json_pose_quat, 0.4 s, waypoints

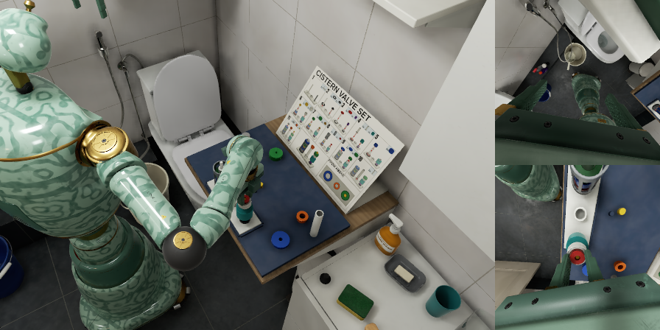R 222 -513 155, 0 0 -100, 98 -17 0, 26. L 478 246 392, 0 0 -100, 0 -100 0, 110. Base. Camera -319 -826 1115, 53 30 -79, 50 -87 1
{"right": {"position": [0.222, -0.513, 0.155], "rotation": [0.002, 0.766, 0.643, -0.001], "gripper": 0.026}, "left": {"position": [0.478, 0.246, 0.392], "rotation": [0.001, 1.000, 0.000, 0.002], "gripper": 0.110}, "base": [0.000, 0.000, 0.000]}

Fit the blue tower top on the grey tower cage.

{"right": {"position": [0.221, -0.513, 0.154], "gripper": 0.041}}
